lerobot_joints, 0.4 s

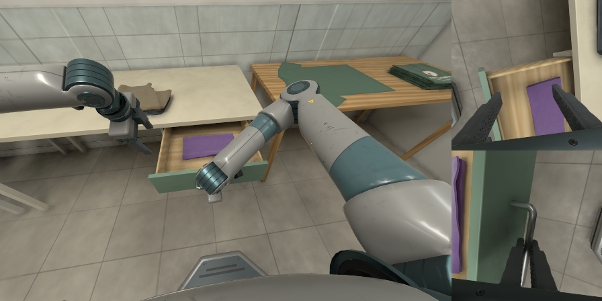R joints 88 10 -116 130 51 -85 37, 457 -3 713, 40 0 -91, -91 -1 -40, 12. L joints 107 48 -98 129 80 -83 -8, 560 211 931, 38 0 -93, 93 0 38, 90. Torso joints 583. Base. Head -8 48. Camera 132 -10 1306, 66 -9 -75, -14 -99 0
{"right_j1.pos": 88.3, "right_j2.pos": 10.0, "right_j3.pos": -116.3, "right_j4.pos": 129.7, "right_j5.pos": 50.9, "right_j6.pos": -84.9, "right_j7.pos": 36.7, "right_grip.pos": 9, "left_j1.pos": 107.3, "left_j2.pos": 48.0, "left_j3.pos": -98.2, "left_j4.pos": 129.1, "left_j5.pos": 79.8, "left_j6.pos": -82.9, "left_j7.pos": -8.2, "left_grip.pos": 71, "t1.pos": 582.6, "forward.pos": 0.0, "left.pos": 0.0, "turn_left.pos": 0.0, "pan.pos": -8.0, "tilt.pos": 48.0}

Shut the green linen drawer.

{"right_j1.pos": 89.5, "right_j2.pos": 12.7, "right_j3.pos": -115.6, "right_j4.pos": 122.7, "right_j5.pos": 52.1, "right_j6.pos": -79.5, "right_j7.pos": 29.2, "right_grip.pos": 0, "left_j1.pos": 107.3, "left_j2.pos": 48.0, "left_j3.pos": -98.2, "left_j4.pos": 129.0, "left_j5.pos": 79.8, "left_j6.pos": -82.9, "left_j7.pos": -8.2, "left_grip.pos": 71, "t1.pos": 582.5, "forward.pos": -0.1, "left.pos": 0.0, "turn_left.pos": 0.0, "pan.pos": -8.0, "tilt.pos": 48.0}
